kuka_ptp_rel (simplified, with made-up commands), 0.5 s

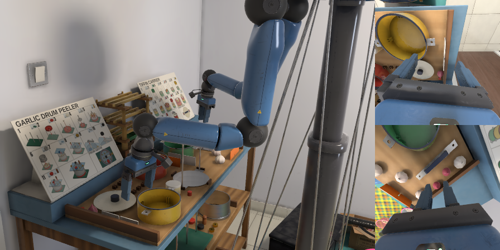R joints 28 16 81 3 -92 91, 509 -430 946, 12 0 -99, 87 -48 10, 30. L joints 30 -4 104 6 -93 -40, 403 370 935, 16 -3 -99, 20 98 0, 94. Torso joints 831. Base. Camera -168 1253 1480, 40 -87 -30, -91 -42 3

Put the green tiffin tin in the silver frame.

R: PTP_REL {A1 -6.80, A2 0.95, A3 -6.87, A4 0.02, A5 7.90, A6 42.75}
